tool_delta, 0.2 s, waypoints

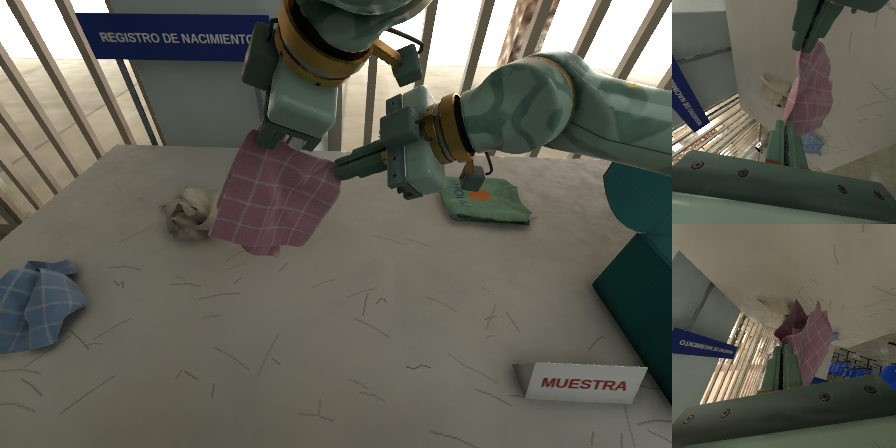R 12 220 352, -78 53 32, -3 48 -88, 2. L -73 157 321, -47 77 44, -5 47 -88, 3. Base. Head 3 42. Camera 426, 0 67 74, 100 0 0

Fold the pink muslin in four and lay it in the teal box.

R503489559502473498498 L487491530503474498497 B500500500
